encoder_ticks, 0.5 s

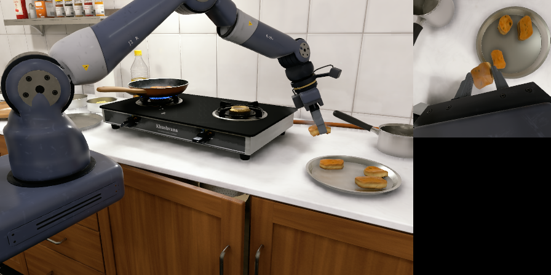R joints 25 66 44 -18 51 -134, 668 -349 966, 19 -36 -91, -89 -46 0, 44. Torso joints 590. Base. Camera -238 -602 1242, 76 56 -33, 58 -81 -1
2337,2803,2553,1841,2630,527,44,590,0,0,2048

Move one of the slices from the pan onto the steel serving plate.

2411,2963,2299,1837,2708,521,45,590,0,0,2048
